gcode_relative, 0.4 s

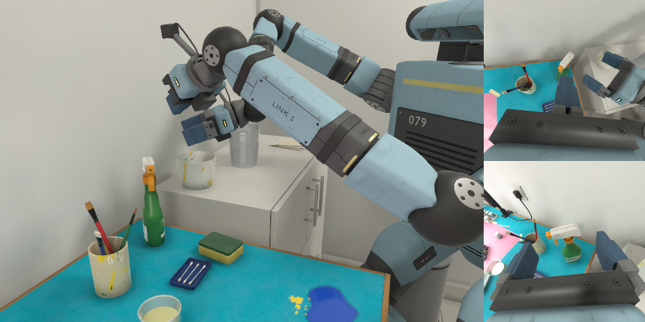R 695 -229 286, 93 -18 -32, -19 -98 0, 94. L 748 -98 378, 36 -74 -57, -90 -44 0, 0. Camera 885 603 491, -35 -88 -31, -93 37 0

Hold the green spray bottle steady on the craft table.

T1 G91 G1 X0.2 Y-0.2 Z-39.1
T2 G91 G1 X0.5 Y0.5 Z-38.4
